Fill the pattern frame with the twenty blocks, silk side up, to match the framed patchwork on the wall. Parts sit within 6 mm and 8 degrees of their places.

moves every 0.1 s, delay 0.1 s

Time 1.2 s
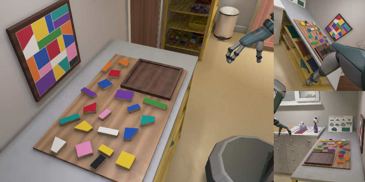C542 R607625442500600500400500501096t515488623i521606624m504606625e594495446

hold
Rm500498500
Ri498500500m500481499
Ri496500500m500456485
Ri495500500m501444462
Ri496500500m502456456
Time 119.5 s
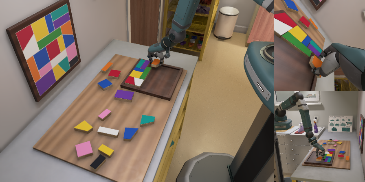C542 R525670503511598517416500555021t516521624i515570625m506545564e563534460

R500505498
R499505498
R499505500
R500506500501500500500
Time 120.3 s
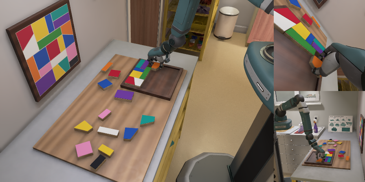C542 R524675503511598518416500554022t515520624i515571625m506545564e562539462

Rt500495500i500505500
Rt500494500i500507500m500499504
Rt500497500i500505500m500499507
Rm500499507
R500500499501500500500m500500506
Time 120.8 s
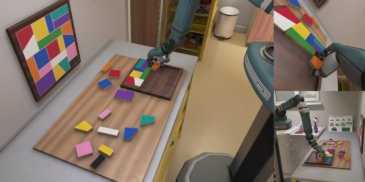C542 R525675503511598518416500554030t515515624i515578625m506544568e562539462

R501499499504498502500
R502498499508497503500
R503497499511495503500m500500501
R503497498513494504500
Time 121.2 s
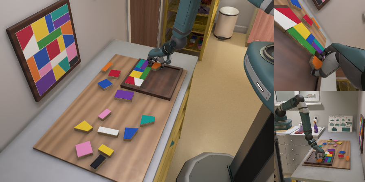C542 R525675503508597524415494552031t515515624i515578625m506544574e562539462

R503497498513495504500
R502498499511496503500
R497499502507497502500
R491499504502499501500
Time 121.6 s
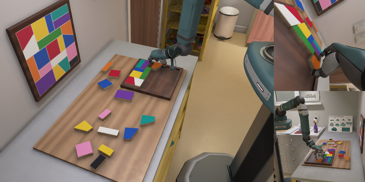C542 R526673503500591541412481543030t515515624i515578625m506543574e561542463

R488500505
R488500505499500500500
R490500504
R494500502499500500500
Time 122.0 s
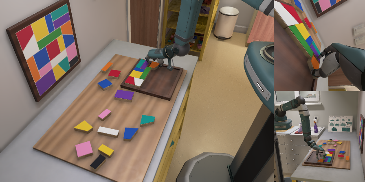C542 R521673505499591542411479542031t515515624i515578625m506543574e560543462

R497500501
hold
hold
hold
R502498499
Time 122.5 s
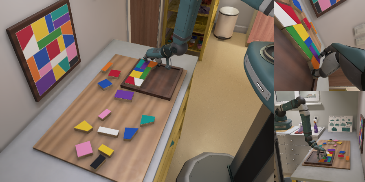C542 R520673505499591542411480542031t515515624i515578625m506543574e559543462

R503496499
R502491499
R498486500t500505500i500495500
R488486500499499500500
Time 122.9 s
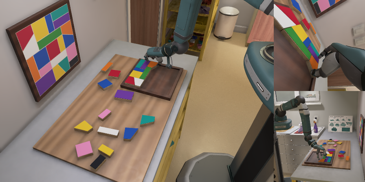C542 R520670505499591542411480542030t515515624i515578625m506543574e560541461

R475490500497498499500i500495500
R461492500495497498500t499500500i500499500
R452494500494496498500t500504500i500496500m500500499
R446496500493496498500t500502500i500499500m500500501
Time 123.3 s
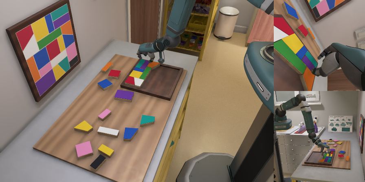C542 R507666505499593537410483539024t515519624i515573625m506543574e558538458

R443498499493496497500t500503500i500496500m500500499
R442501499493496497500t500501500i499500500m500500501
R443505499494497497500
R445508499494497497500i500501500
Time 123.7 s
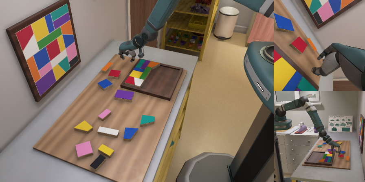C542 R483666505502596527407492535020t515522624i515571625m506543574e551543453

R449510498495498497500
R458510498496499498500
R468509499497499499500
R478508499498499499500
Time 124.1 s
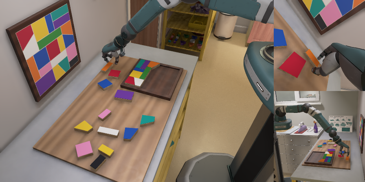C542 R463671504506598519406499533021t515522624i515572626m506543574e545560450

R487506499
R494503499
R498501500
hold
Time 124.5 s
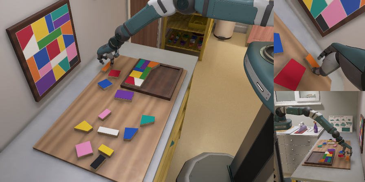C542 R458673504507598518405500532021t515522624i515572626m506543574e543569449

hold
R500505500
R500509500
R500511500
